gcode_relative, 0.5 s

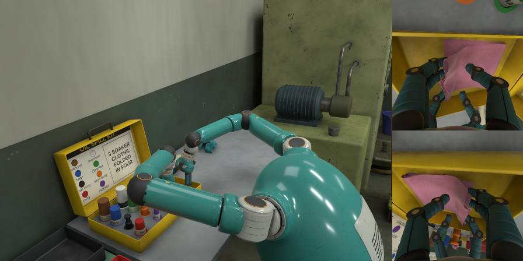R 559 -45 898, 23 34 -91, -97 1 -24, 29, tips 0 -24 146, 12 22 147, -12 23 147. L 565 44 899, 25 -9 -96, 97 0 25, 30, tips 0 24 146, 12 -23 146, -12 -23 146. Base. Camera -185 901 1643, 51 -78 -37, -85 -53 -6

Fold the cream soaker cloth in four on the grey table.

T1 G91 G1 X-15.4 Y-0.9 Z21.6 A0.1 B0.2 C0.0 S31.3
T1 M100 (thumb) 0.0 -0.9 -0.3
T1 M100 (index) 0.0 1.0 0.1
T2 G91 G1 X-15.6 Y0.5 Z22.3 A0.0 B0.3 C0.0 S31.3
T2 M100 (index) 0.0 -0.9 0.0
